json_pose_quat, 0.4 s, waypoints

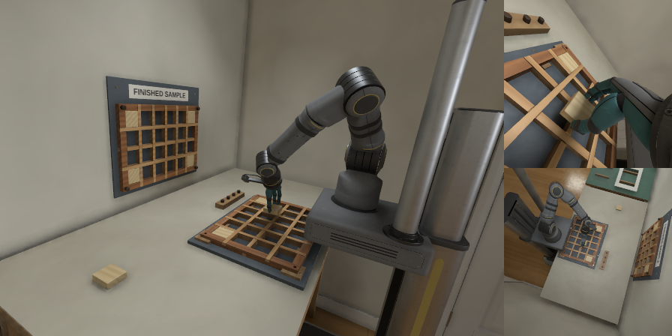R 322 36 872, -5 -5 -100, -2 -100 5, 44, tips 13 11 104, 20 67 105, 6 67 105. Base. Camera 70 825 1236, 39 -88 -27, -90 -43 9
{"arm": {"position": [0.322, 0.036, 0.872], "rotation": [0.025, 0.999, -0.011, -0.026], "gripper": 0.044, "thumb": [0.013, 0.011, 0.104], "index": [0.020, 0.067, 0.105], "middle": [0.006, 0.067, 0.105]}, "base": [0.000, 0.000, 0.000]}

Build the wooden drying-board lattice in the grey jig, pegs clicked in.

{"arm": {"position": [0.322, 0.037, 0.873], "rotation": [0.026, 0.999, -0.011, -0.026], "gripper": 0.029, "thumb": [0.014, 0.028, 0.101], "index": [0.019, 0.060, 0.104], "middle": [0.006, 0.058, 0.103]}, "base": [-0.060, 0.100, 0.000]}
